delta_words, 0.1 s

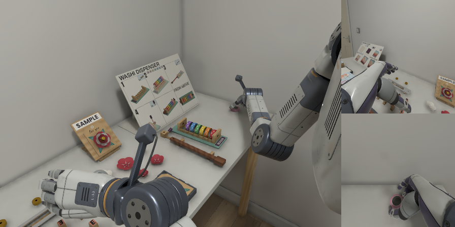R 325 561 1058, -43 73 53, 78 0 63, 40, tips 15 9 124, 15 84 125, 7 43 74, -10 40 66, -22 39 60. L -191 343 340, -34 61 72, 94 30 18, 96, tips 15 12 123, 21 -106 124, 4 -106 125, -13 -107 122, -28 -104 102. Base. Camera 597, -2 50 87, 100 3 0

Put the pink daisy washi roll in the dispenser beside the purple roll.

R left 1 down 17 close 7t500504500i500495500m500500500r500500500l500500500 L right 0
